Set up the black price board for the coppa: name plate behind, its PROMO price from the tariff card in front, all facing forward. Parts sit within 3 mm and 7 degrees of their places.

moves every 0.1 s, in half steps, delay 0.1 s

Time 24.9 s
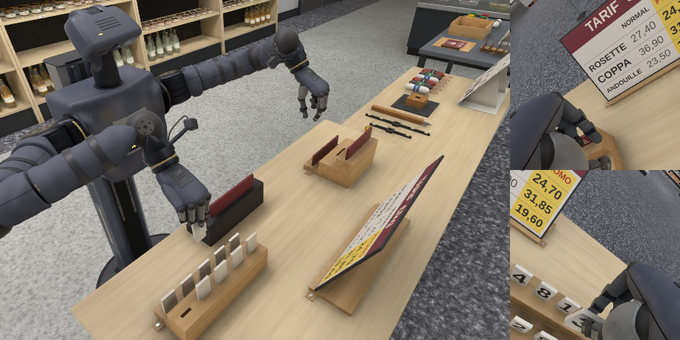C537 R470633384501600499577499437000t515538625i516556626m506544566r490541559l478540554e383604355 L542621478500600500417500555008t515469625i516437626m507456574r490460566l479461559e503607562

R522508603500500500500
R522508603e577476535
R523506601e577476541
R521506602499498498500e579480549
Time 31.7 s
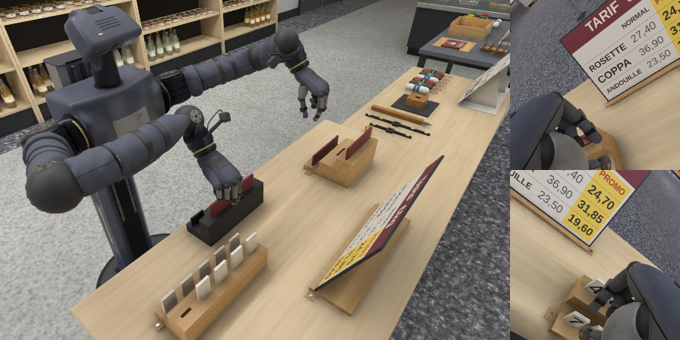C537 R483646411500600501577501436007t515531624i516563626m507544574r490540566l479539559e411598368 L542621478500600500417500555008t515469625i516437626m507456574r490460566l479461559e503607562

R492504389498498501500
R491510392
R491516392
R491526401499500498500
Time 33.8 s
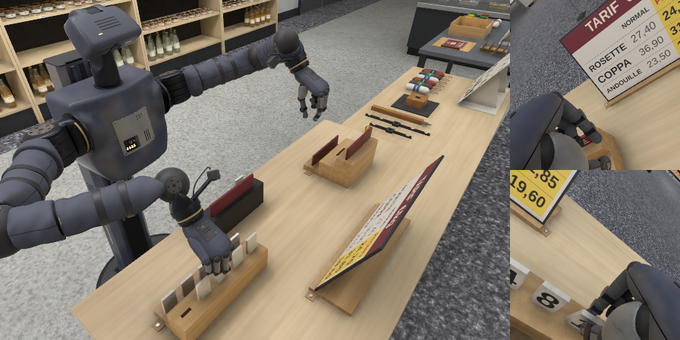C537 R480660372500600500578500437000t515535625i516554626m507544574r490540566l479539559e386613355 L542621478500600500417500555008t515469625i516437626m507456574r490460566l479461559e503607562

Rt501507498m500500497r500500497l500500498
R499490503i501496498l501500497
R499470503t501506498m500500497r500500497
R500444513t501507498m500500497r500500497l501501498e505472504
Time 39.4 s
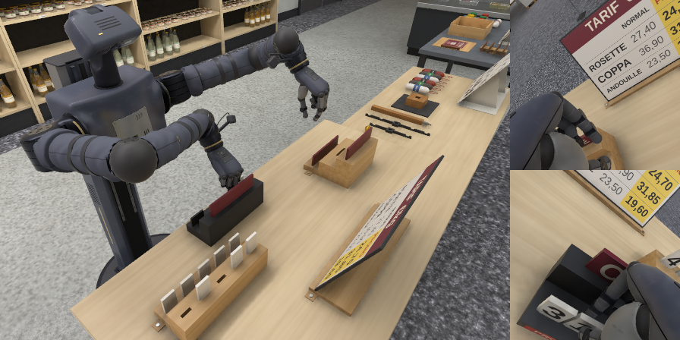C537 R482670454496600504574506433005t515529624i516555626m507544567r490541559l478540554e437603395 L542621478500600500417500555008t515469625i516437626m507456574r490460566l479461559e503607562

Rt500502500i499507499m500500506
Rt500505500i500502499m500499504r500499503l500500502
R500498500m499500502r500500502
R500484500m499500501r500500502l500500502
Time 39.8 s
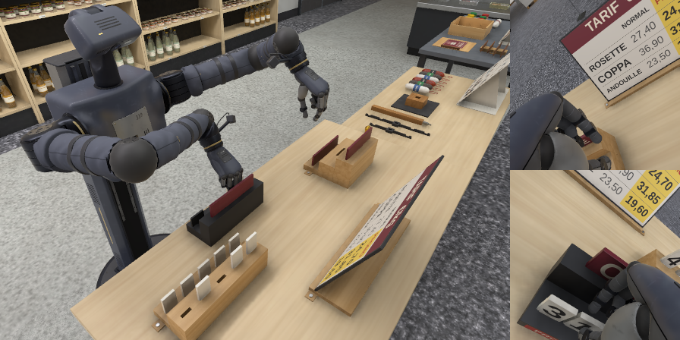C537 R481670454496600504574506433008t515530625i515563626m507543573r490540564l478540556e437603395 L542621478500600500417500555008t515469625i516437626m507456574r490460566l479461559e503607562

R501464497m500500501
R500438491m500500501
R502420481l500499501e474452484
R504418455499498498500e461454468
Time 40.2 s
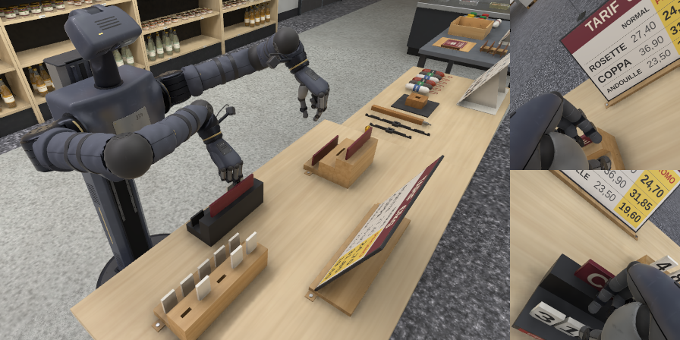C537 R482660453496600504574506433007t515531625i516563625m506543574r490540566l478540558e436599394 L542621478500600500417500555008t515469625i516437626m507456574r490460566l479461559e503607562

R505430432
R509452412499498498500l501500501
R510470402497498499500
R510484398497498499500l501500501
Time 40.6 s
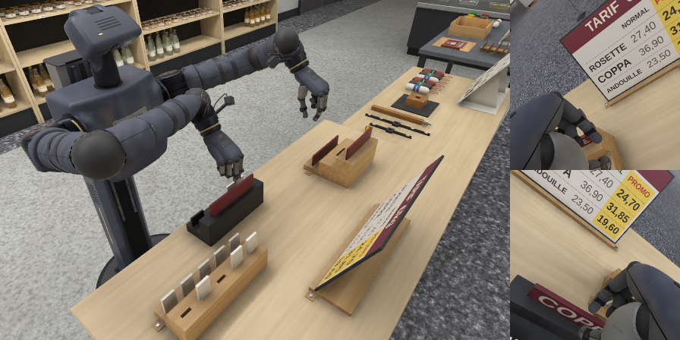C537 R483647437497600503575504434008t515531625i516563625m506544574r490540566l478539559e426592384 L541621478500600500417500555008t515469625i516437626m507456574r490460566l479461559e503607562

R510494398499498498500
R510500398498498496500e440512445
R510504398496498497500
R510506398497498499500
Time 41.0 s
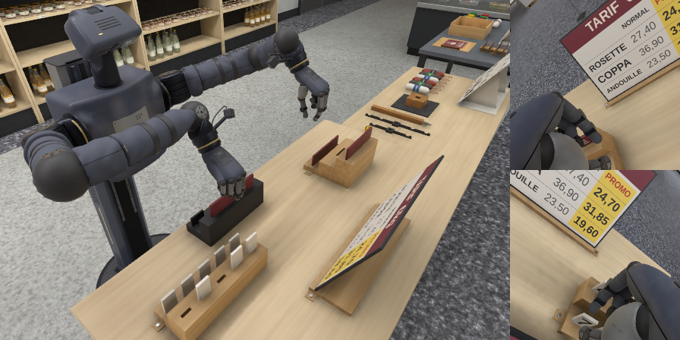C537 R486646415499600502576502435008t515531625i516563625m506544574r490540566l479539560e414595372 L542621478500600500417500555008t515469625i516437626m507456574r490460566l479461559e503607562

R510510398499498498500
R510514398498498496500
R508522403e457520473
R507538422
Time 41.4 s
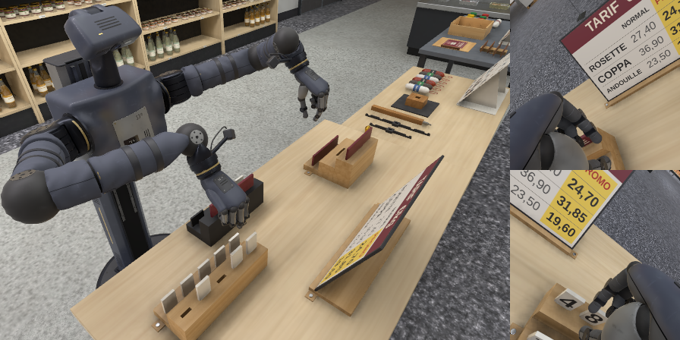C537 R488649393500600501577501436008t515531625i516563625m506544574r490540566l479539560e403600363 L542621478500600500417500555008t515469625i516437626m507456574r490460566l479461559e503607562

R506548443
R503550471
R500540491499498498500
R500522500
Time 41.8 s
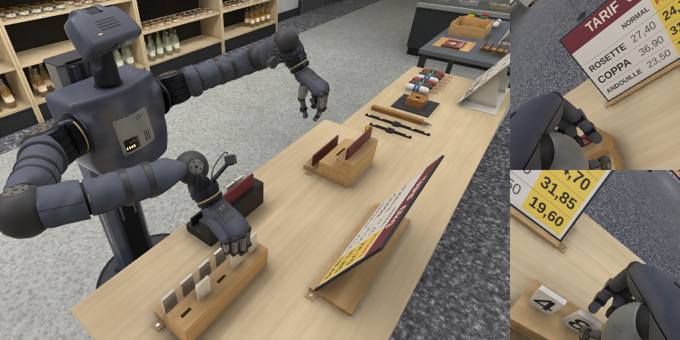C537 R489658383500600501577501437008t515531625i516563625m506544574r490540566l479539560e398605360 L542621477500600500417500555008t515469625i516437626m507456574r490460566l479461559e503607562

hold
R499500503
hold
Rt500505500i500496500
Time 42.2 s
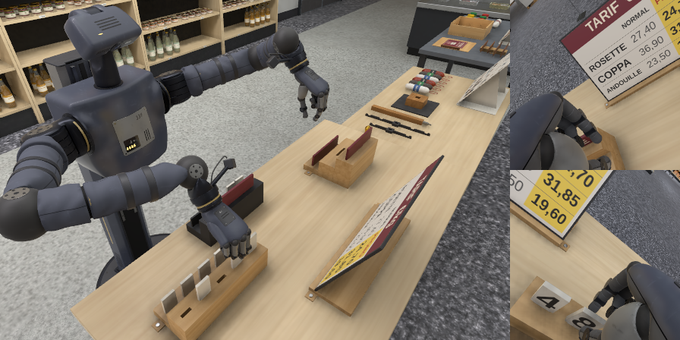C537 R489660383500600500578500437008t515531625i516563625m506544574r490540566l479539560e398607359 L542621478500600500417500555008t515469625i516437626m507456574r490460566l479461559e503607562

Rt500506500i500495500
R500500500t500506500i500495500
Rt500505500i501495500
Rt500505500i501495500
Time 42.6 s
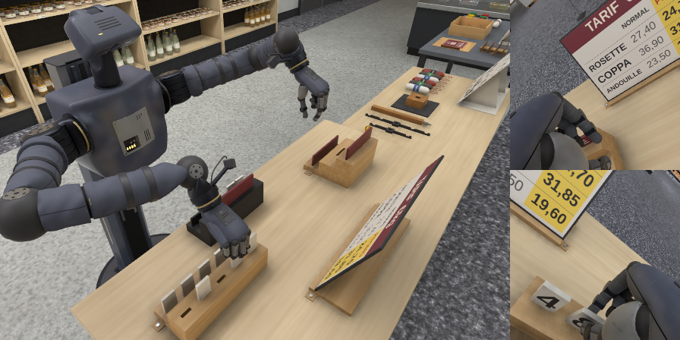C537 R489660383500600500578500437000t515537625i516558626m506544574r490540566l479539560e398607359 L542621478500600500417500555008t515469625i516437626m507456574r490460566l479461559e503607562

hold
Rt500505498i500495498m500500499r500500499l500500499
Rt501506497i501494497m500500497r500500497l500500497
R500498500t501508497i501493497
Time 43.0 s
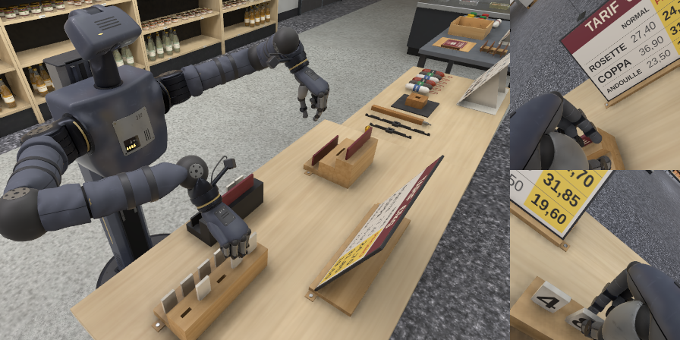C537 R489660383500600500578500437000t515538625i516556626m506544574r490540566l479539559e398607359 L541621478500600500417500555008t515469625i516437626m507456574r490460566l479461559e503607562

R500482500t501509498i501492498m500500497r500500497
R499462503m500500497r500500497l500500498
R496438513
R490424532t501508498m500500497r500501497l500501498e505456513
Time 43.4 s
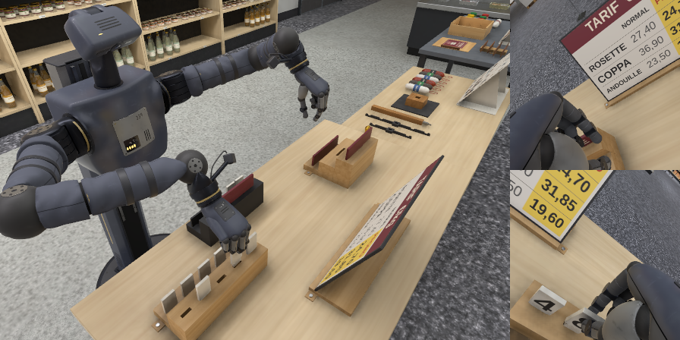C537 R489655383500600500578500437000t515539625i516556626m506544570r490540562l479540556e398605360 L542621477500600500417500555008t515469625i516437626m507456574r490460566l479461559e503607562

R483430558
R477446582
R474466594499500498500
R473480600
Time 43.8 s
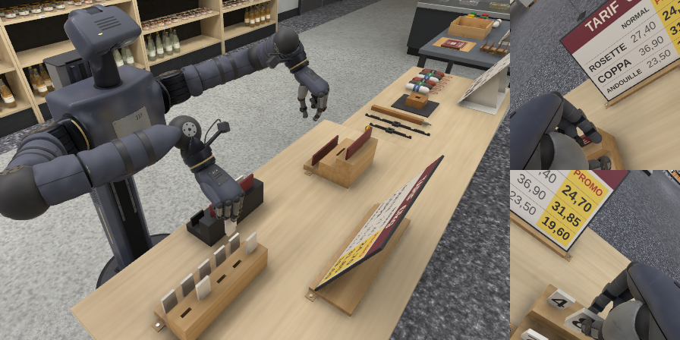C537 R485641397501600500578499437000t515539625i516556626m506544568r490541560l478540554e400597363 L541621478500600500417500555008t515469625i516437626m507456574r490460566l479461559e503607562

R471488601e537468533
R472492602500500500500
R472494602
R474496601499498498500
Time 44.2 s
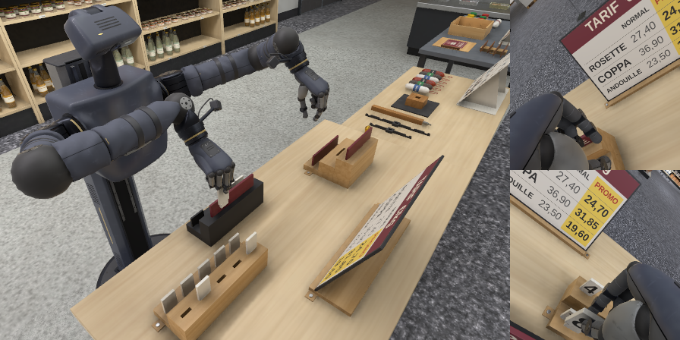C537 R479639419502600499578498437000t515539625i516556626m506544568r490541560l478540554e408590369 L541621478500600500417500555008t515469625i516437626m507456574r490460566l479461559e503607562

R474498597
R474498590
R479498572e536478549
R485498553e525480539
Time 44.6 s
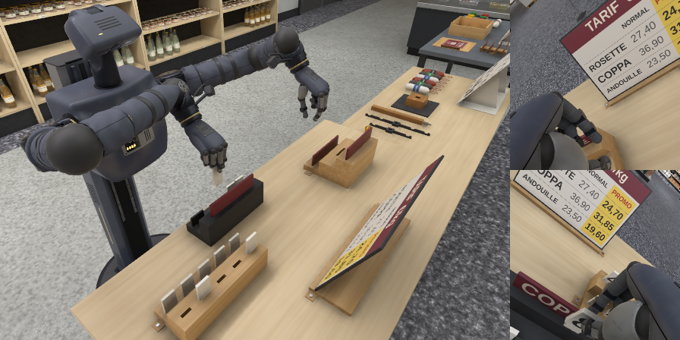C537 R473638439503600499578497438000t515539625i516556626m506544568r490541560l478540554e418586380 L542621478500600500417500555008t515469625i516437626m507456574r490460566l479461559e503607562

R491498530
hold
hold
hold
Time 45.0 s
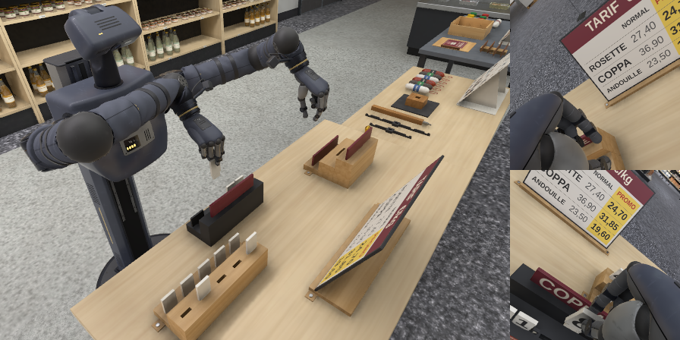C537 R472638445503600499578497438000t515539625i516556626m506544568r490541560l478540554e422583386 L542621478500600500417500555008t515469625i516437626m507456574r490460566l479461559e503607562

R501516497
R501536497501502502500
R501562497502504504500
R504578498504504503500
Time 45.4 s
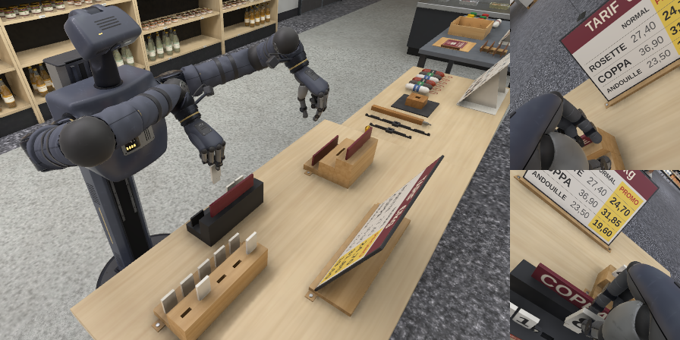C537 R472643444502600499577498437000t515539625i516556626m506544568r490541560l478540554e423585385 L541621478500600500417500555008t515469625i516437626m507456574r490460566l479461559e503607562

R502582499
R500578500
R498564501e515528503
R497548499
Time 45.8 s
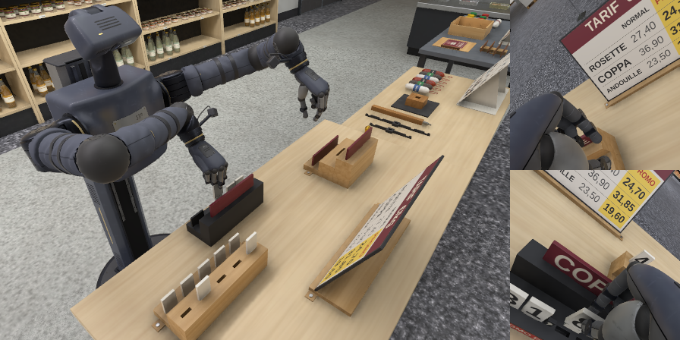C537 R472661444501600501577500436000t515539625i516556626m506544568r490541560l478540554e427594385 L542621478500600500417500555008t515469625i516437626m507456574r490460566l479461559e503607562

R498526501
R500508500
hold
hold
hold
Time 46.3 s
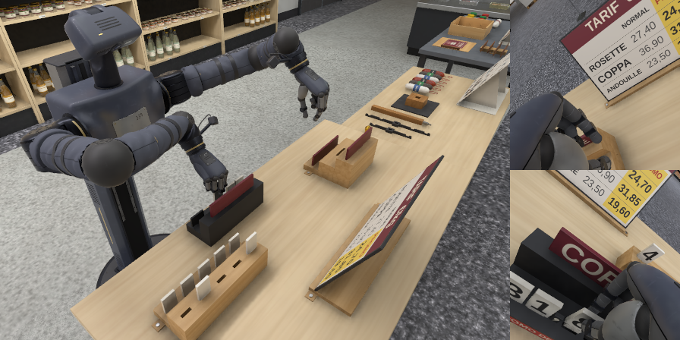C537 R472665444501600501577500436000t515539625i516556626m506544568r490541560l478540554e429597385 L542621478500600500417500555008t515469625i516437626m507456574r490460566l479461559e503607562

hold
R498502501
R498504501
R498506501
R500508500
R500512500
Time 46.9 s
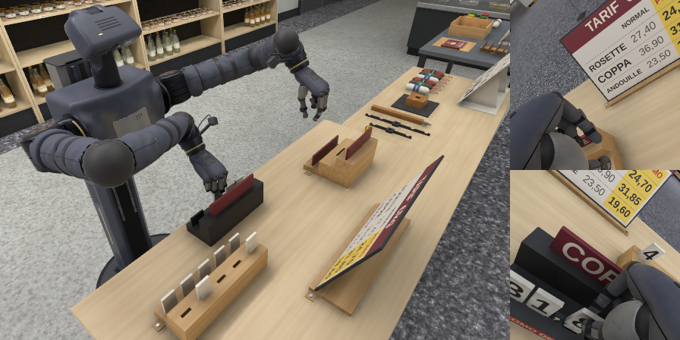C537 R472666444501600501577500436000t515539625i516556626m506544568r490541560l478540554e429598385 L542621478500600500417500555008t515469625i516437626m507456574r490460566l479461559e503607562

R499514498501502497500
R499514498
R499514498500500500500
hold
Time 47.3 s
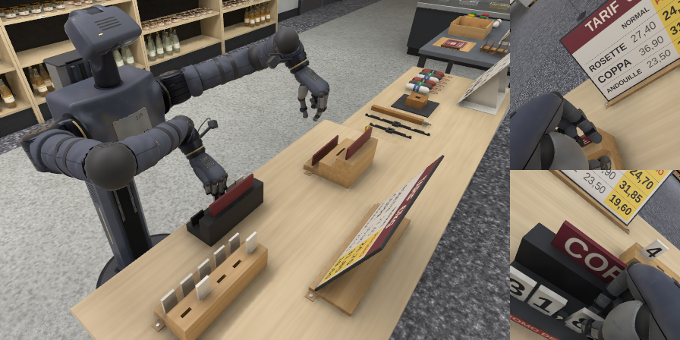C537 R472669444502600501576499435000t515539625i516556626m506544568r490541560l478540554e430599385 L542621478500600500417500555008t515469625i516437626m507456574r490460566l479461559e503607562

R500502500
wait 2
Rt501504499i501496499m500500499
Rt499500500i500499500m500500501
Rt500498500i500501500m500500501
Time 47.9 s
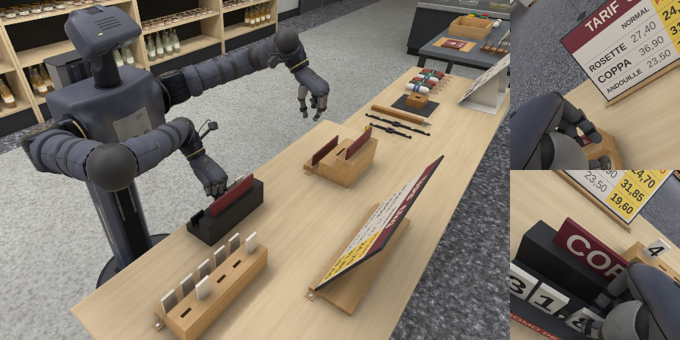C537 R472670444502600501576499435000t515539625i516556626m506544567r490541560l478540554e430600385 L542621478500600500417500555008t515469625i516437626m507456574r490460566l479461559e503607562

Rt500497500i500503500m500500501
Rt500496500i499504500
Rt500492499i499508499m500500501r500500502l500500501
Rt500494499i499504499m500500502r500500503l500500502
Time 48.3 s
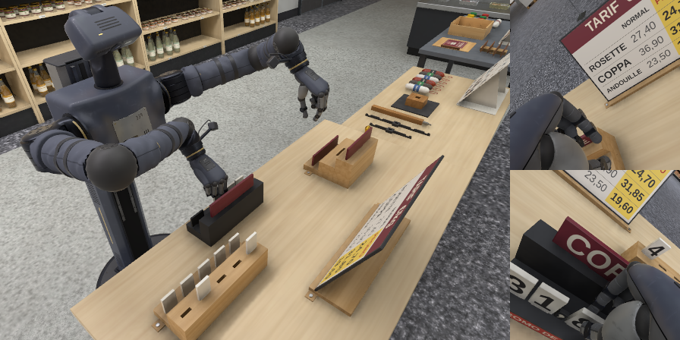C537 R472670444502600501576499435001t515535625i516559626m506544568r490541560l478540554e430600385 L542621478500600500417500555008t515469625i516437626m507456574r490460566l479461559e503607562

Rt500497499m500500502r500500503
Rm500500502r500500503l500500502
Rm500500502
R500490500m500500502r500500502l500500502
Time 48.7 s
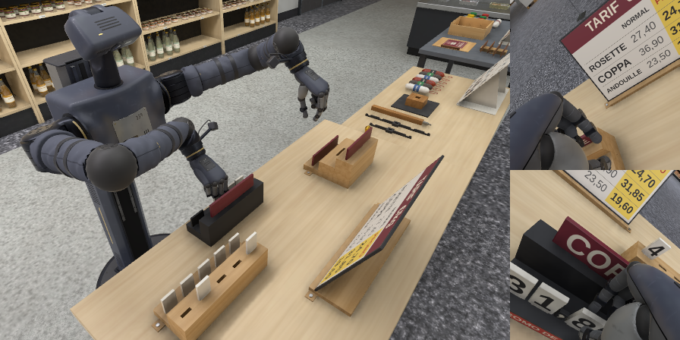C537 R472670444502600501576499435008t515530624i515563625m506544571r490541563l478540557e430600385 L542621478500600500417500555008t515469625i516437626m507456574r490460566l479461559e503607562

R498472501m500500502r500500502
R498448496m500500502
R496424484l501499501e469458484
R493418461m500500501e450454469
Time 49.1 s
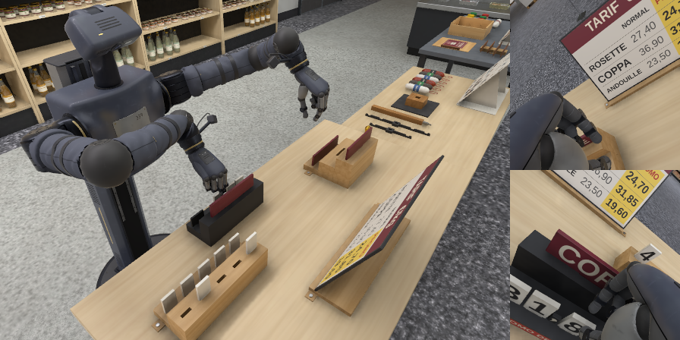C537 R472662443502600501576499435008t515530624i515563625m506544573r490541566l478540558e428597385 L542621478500600500417500555008t515469625i516437626m507456574r490460566l479461559e503607562

R488430434
R485452411
R483476398
R483494394498498501500
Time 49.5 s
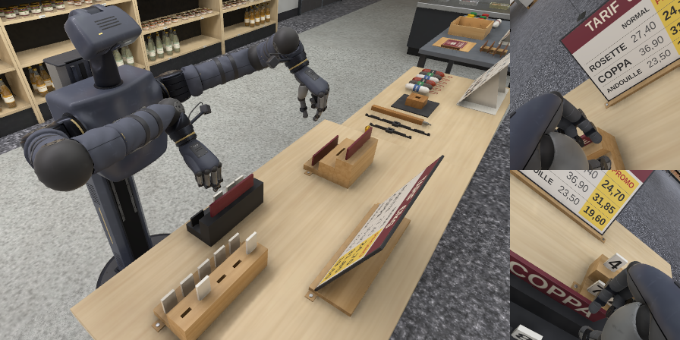C537 R469649428502600501576499435008t515530624i515563625m506544574r490541566l479539559e415591374 L542621478500600500417500555008t515469625i516437626m507456574r490460566l479461559e503607562

R482506395e406522440
R482510395e406526449
R482514395e407532456
R482518395499500503500e411536463
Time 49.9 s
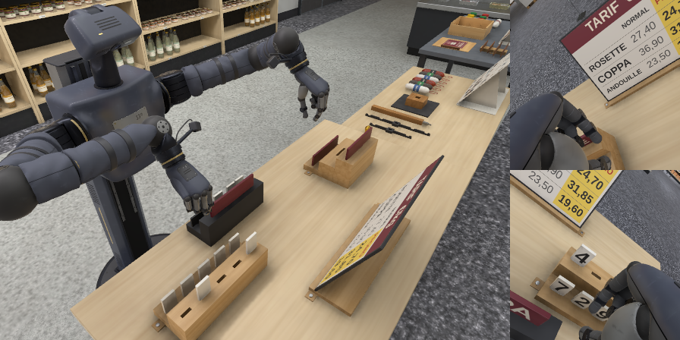C537 R466650405501600500577499436008t515530624i515563625m506544574r490541566l479539559e394596361 L542621478500600500417500555008t515469625i516437626m507456574r490460566l479461559e503607562

R482522395e416538472
R483528398e419534479
R484538400
R485550415
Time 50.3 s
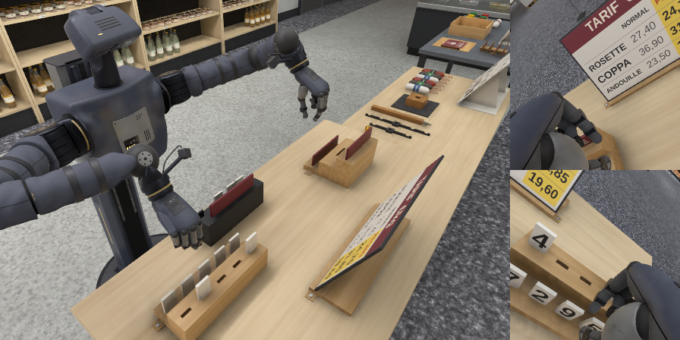C537 R462655383500600500577500436008t515530624i515563625m506544574r490541566l479539559e376603355 L542621477500600500417500555008t515469625i516437626m507456574r490460566l479461559e503607562

R488564438500498500500
R495564464
R498554488
R500536500
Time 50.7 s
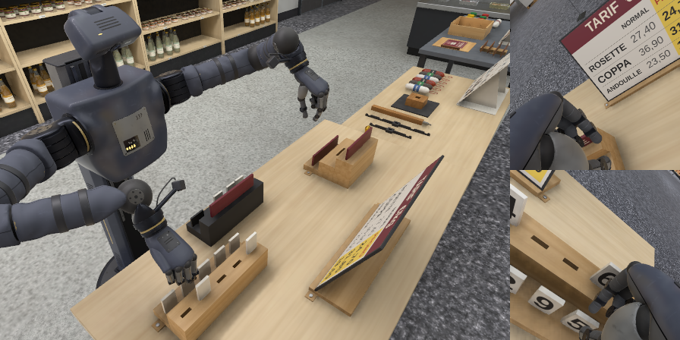C537 R460668371500600501578501437008t515530624i515563625m506544574r490541566l479539559e367611353 L541621477500600500417500555008t515469625i516437626m507456574r490460566l479461559e503607562

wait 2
R500498500
hold
Rt500504500i500496500
hold
